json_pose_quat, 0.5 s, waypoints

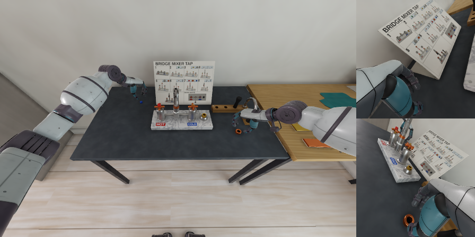R 624 -375 836, 3 2 -100, 77 63 3, 46, tips 21 25 153, 34 91 155, 9 91 154. L 879 271 867, 2 -2 -100, -81 59 -2, 32, tips 21 -32 153, 34 -84 154, 9 -84 154. Base. Head 0 50. Camera 205 0 1412, 64 0 -77, 0 -100 0
{"right": {"position": [0.624, -0.375, 0.836], "rotation": [0.009, 0.428, 0.903, 0.013], "gripper": 0.046, "thumb": [0.021, 0.025, 0.153], "index": [0.034, 0.091, 0.155], "middle": [0.009, 0.091, 0.154]}, "left": {"position": [0.879, 0.271, 0.867], "rotation": [0.003, -0.453, 0.891, -0.013], "gripper": 0.032, "thumb": [0.021, -0.032, 0.153], "index": [0.034, -0.084, 0.154], "middle": [0.009, -0.084, 0.154]}, "base": [0.000, 0.000, 0.000], "head": [0.002, 0.871]}

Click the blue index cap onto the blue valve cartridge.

{"right": {"rotation": [0.009, 0.428, 0.903, 0.014], "index": [0.034, 0.090, 0.155]}, "left": {"position": [0.896, 0.288, 0.834], "rotation": [0.008, -0.454, 0.891, -0.012], "thumb": [0.021, -0.031, 0.153]}}
